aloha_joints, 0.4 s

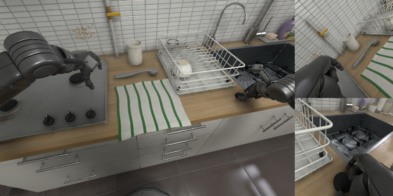R joints 43 72 -42 99 46 -60 85, 537 -458 195, 30 27 -91, 67 -74 0, 35, tips 15 12 111, 15 81 112, 6 44 74, -10 40 66, -22 39 60. L joints 72 53 -49 127 50 -88 53, 479 191 353, 24 -3 -97, -96 13 -24, 52, tips 15 -1 125, 15 -93 125, 6 -43 74, -10 -40 66, -22 -39 60. Torso joints 285. Base. Head 0 45. Camera 96 -1 654, 67 0 -74, 0 -100 0
[1.254, 0.920, -0.861, 2.215, 0.877, -1.534, 0.920, 0.54, 0.015, -0.001, 0.125, 0.015, -0.093, 0.125, 0.006, -0.043, 0.074, -0.010, -0.040, 0.066, -0.022, -0.039, 0.060, 0.745, 1.259, -0.741, 1.729, 0.796, -1.040, 1.483, 0.37, 0.015, 0.012, 0.111, 0.015, 0.081, 0.112, 0.006, 0.044, 0.074, -0.010, 0.040, 0.066, -0.022, 0.039, 0.060, 0.285, 0.000, 0.000, 0.000, 0.003, 0.785]

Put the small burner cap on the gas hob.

[1.254, 0.920, -0.862, 2.214, 0.877, -1.534, 0.920, 0.54, 0.015, -0.001, 0.125, 0.015, -0.092, 0.126, 0.006, -0.044, 0.074, -0.010, -0.040, 0.066, -0.021, -0.039, 0.060, 0.717, 1.249, -0.748, 1.716, 0.769, -1.007, 1.499, 0.36, 0.015, 0.012, 0.111, 0.015, 0.081, 0.112, 0.006, 0.044, 0.074, -0.010, 0.041, 0.066, -0.021, 0.039, 0.060, 0.285, 0.000, 0.000, 0.000, 0.003, 0.785]
